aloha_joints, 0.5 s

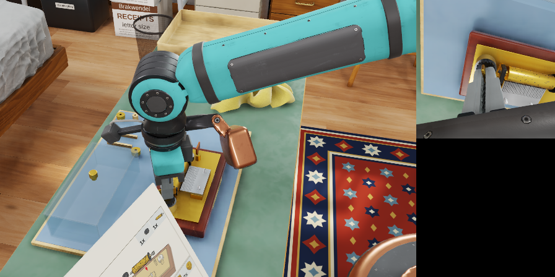R joints -19 8 103 0 69 164, 682 210 88, 0 0 -100, 57 -82 0, 3. Camera 429 679 662, 27 -71 -65, -93 -37 2
[-0.327, 0.132, 1.801, -0.001, 1.202, 2.862, 0.03]

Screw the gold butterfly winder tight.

[-0.327, 0.132, 1.802, -0.002, 1.204, 2.675, 0.35]
